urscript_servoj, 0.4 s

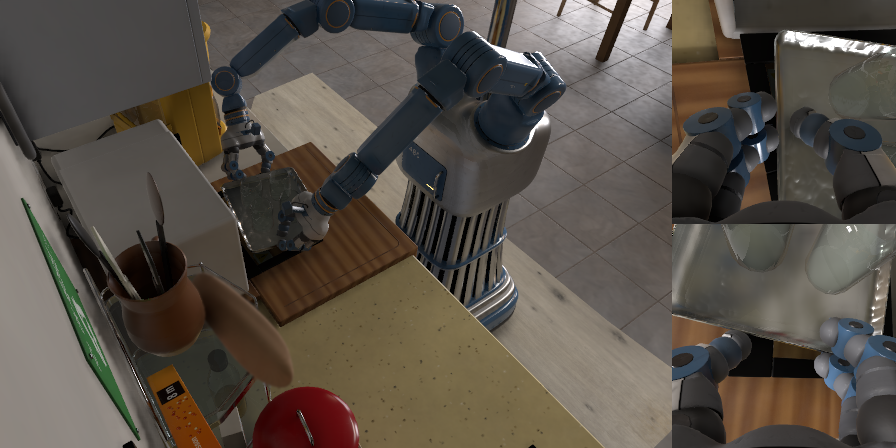R joints 1 63 -13 54 37 64 -30, 657 -110 81, 13 64 -75, 98 2 18, 50, tips 0 -37 116, 15 36 117, -16 37 117. L joints -4 52 -11 78 38 19 47, 697 136 90, 57 -32 -76, -15 -95 28, 8, tips 0 16 116, 15 -15 118, -14 -14 117. Torso joints 205. Camera 1062 863 988, -38 -57 -73, -83 56 0
servoj([0.0240, 1.0997, -0.2252, 0.9419, 0.6448, 1.1085, -0.5223]) # right
rq_move(144) # right
set_thumb([0.000, -0.037, 0.116]) # right
set_index([0.015, 0.036, 0.117]) # right
set_middle([-0.016, 0.037, 0.117]) # right
servoj([-0.0675, 0.9075, -0.1971, 1.3630, 0.6628, 0.3255, 0.8175]) # left
rq_move(238) # left
set_thumb([0.000, 0.016, 0.116]) # left
set_index([0.015, -0.015, 0.118]) # left
set_middle([-0.014, -0.014, 0.117]) # left
set_torso([0.205])

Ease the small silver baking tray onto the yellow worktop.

servoj([-0.0602, 1.0649, -0.1955, 1.0625, 0.6617, 1.0078, -0.5046]) # right
rq_move(141) # right
set_middle([-0.003, 0.040, 0.118]) # right
servoj([0.0309, 0.8479, -0.1419, 1.4094, 0.6663, 0.3558, 0.7376]) # left
rq_move(255) # left
set_middle([-0.016, 0.006, 0.104]) # left
